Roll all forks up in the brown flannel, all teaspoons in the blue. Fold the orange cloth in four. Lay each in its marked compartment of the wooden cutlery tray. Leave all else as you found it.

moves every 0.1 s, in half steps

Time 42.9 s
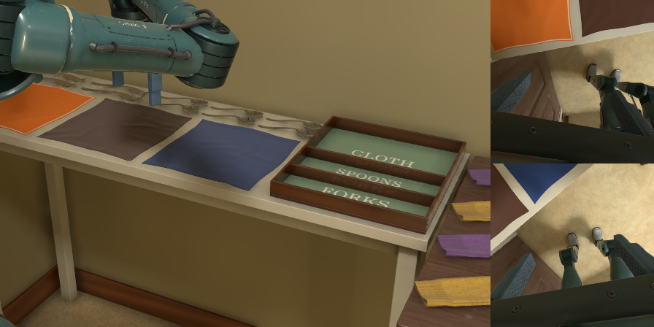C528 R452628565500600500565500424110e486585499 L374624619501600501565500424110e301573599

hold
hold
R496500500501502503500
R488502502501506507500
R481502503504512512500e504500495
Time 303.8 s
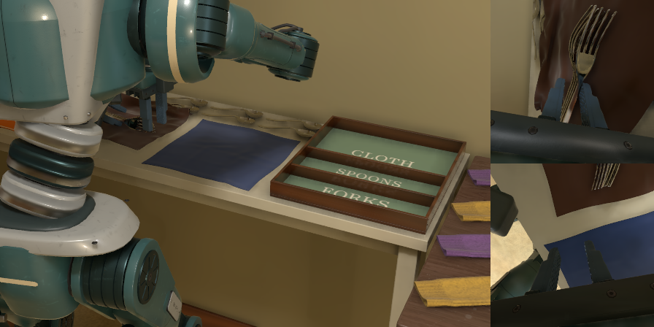C528 R454663606500600500557500582034e523613577 L430673642541561568469579448022e334629589

L502500505477500514500
L503500503473502517500
L503502503473502517500
L501504503471502518500
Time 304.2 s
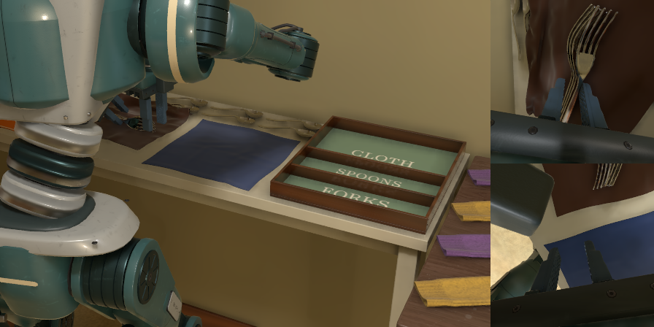C528 R454663606500600500557500582034e523613577 L431673643533577554459563434022e339624596

L501504503468504519504
L500502504470504520500
L501504503471502518500
L502504501471502518500
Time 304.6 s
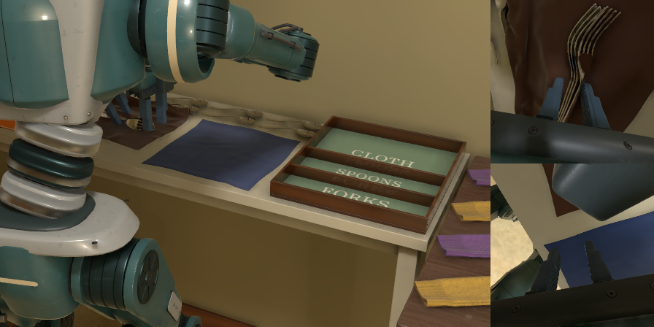C528 R454663606500600500557500582034e523613577 L431674643522592534450540423026e346619603

L500504500470504520500
L499504502470504520500
L499506502473502519500
L499506502475502518500
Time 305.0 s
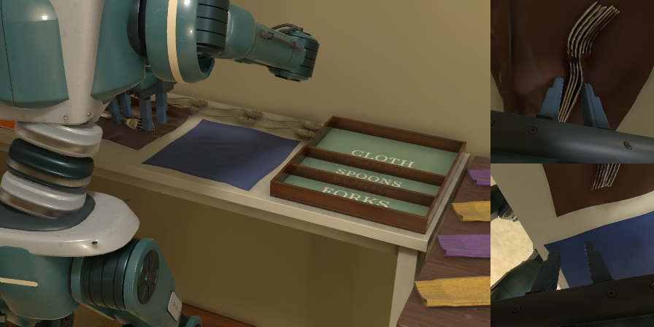C528 R454663606500600500557500582034e523613577 L431675643508599512444514418026e356616608

L502504501478502517500
L502502501482502512500
L500502500489500506500
L498500499495500502500
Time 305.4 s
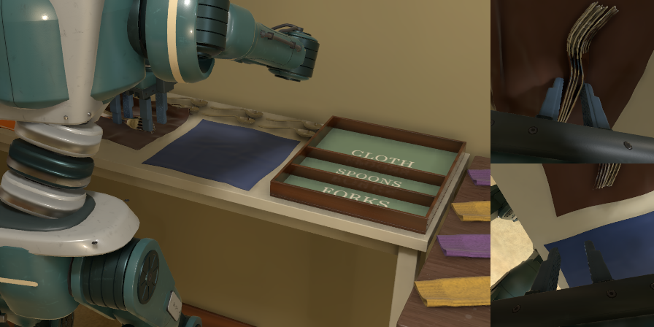C528 R454663606500600500557500582034e523613577 L431676643501600500443500418026e363615610

L500500500499500502500
hold
hold
L499500497500500500497
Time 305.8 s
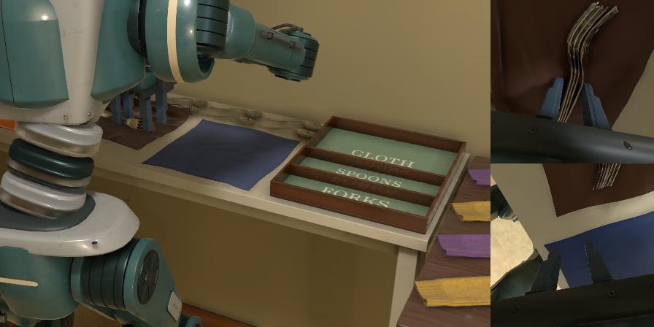C528 R454663606500600500557500582034e523613577 L431676643500600500443500418026e364615610

L496500494
L497500497500500500497
L498500499500500500497
L500500500500500500497
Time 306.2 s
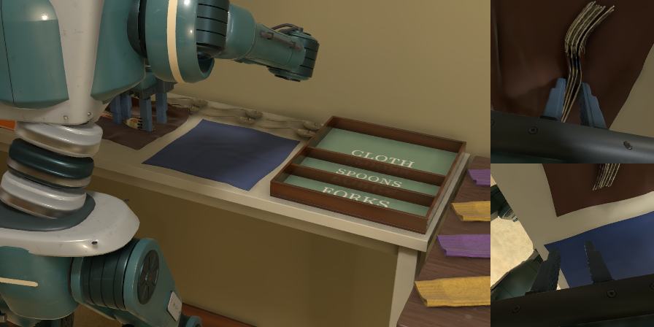C528 R454663606500600500557500582034e523613577 L431676643500600500443500418020e363615610

hold
hold
hold
L501498498500500500497
hold
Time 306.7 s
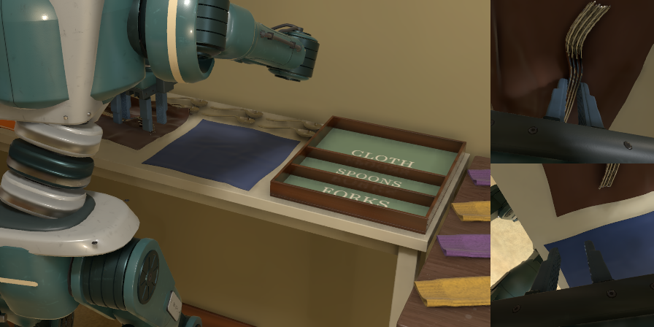C528 R454663606500600500557500582034e523613577 L431676642500600500443500418016e363615610

L500498500500500500497
hold
hold
L500500500500500500497
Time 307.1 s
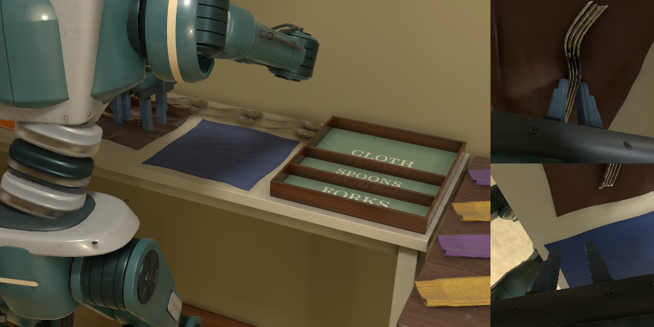C528 R454663606500600500557500582034e523613577 L431676642500600500443500418014e363615610

hold
hold
hold
hold
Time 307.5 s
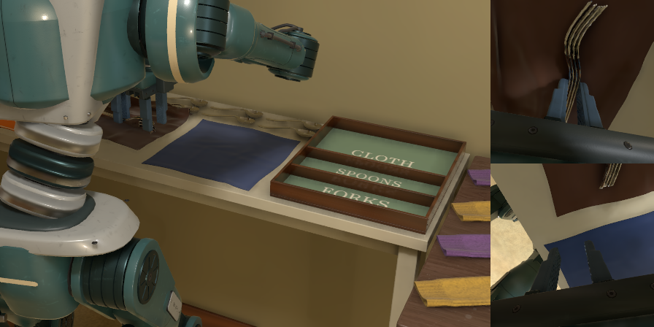C528 R454663606500600500557500582034e523613577 L431676642500600500443500418014e363615610

L500500500500498500500
hold
L500502500500496500500
hold
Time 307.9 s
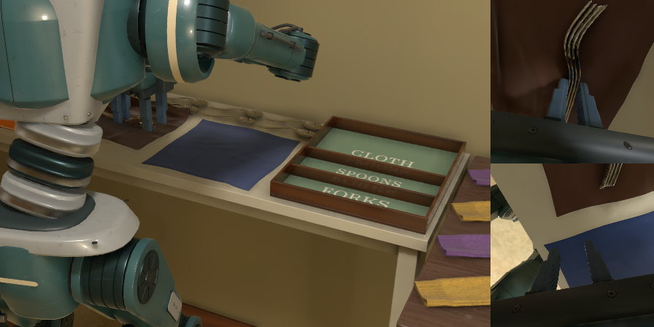C528 R454663606500600500557500582034e523613577 L431676642500600500444500417014e363615610

hold
hold
hold
L500502500500500500510
hold
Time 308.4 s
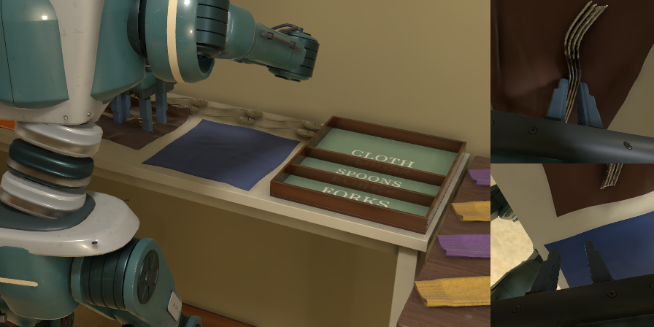C528 R454663606500600500557500582034e523613577 L431676642500600500445500417018e363615610

hold
hold
hold
hold
R500500500500500500503 L500488500
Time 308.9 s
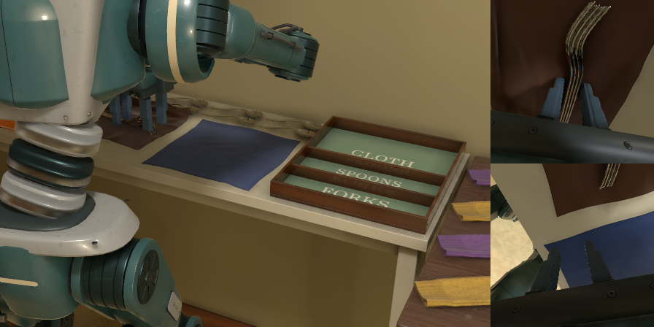C528 R454663606500600500557500582034e523613577 L431676642500600500445500417024e363615610

R500500500500500500505 L497476501500500500503
L497466501
L497466501
L497476501
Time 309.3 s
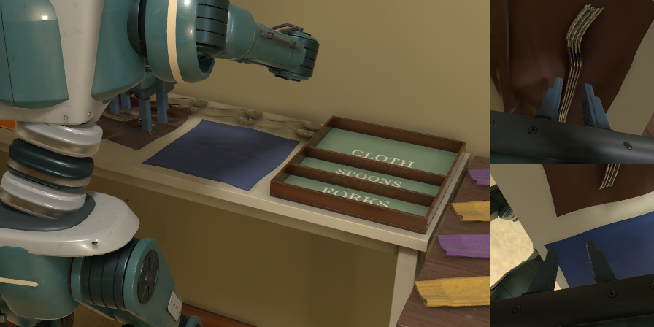C528 R454663606500600500557500582039e523613577 L431669642500600500444500417027e362613611

R497502501500498500500 L495488502500502500503
R497504503500492500500 L486496503500508500500e486490503
R493504506500486500500 L478500502500512500500
R489504506500480500500 L472502499500518500500
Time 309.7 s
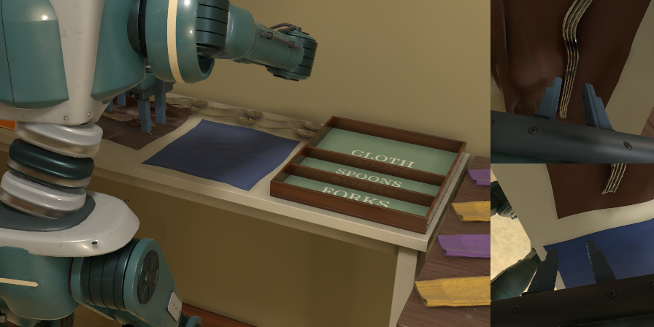C528 R453663607500600500551500586039e522613578 L427668643500600500439500421030e359611611

R487506505500476500500 L466502499500522500503
R488508508500472500500 L461502501500526500500
R485510511500468500500 L456502501500530500500
R483510510500466500500 L454502501500532500500
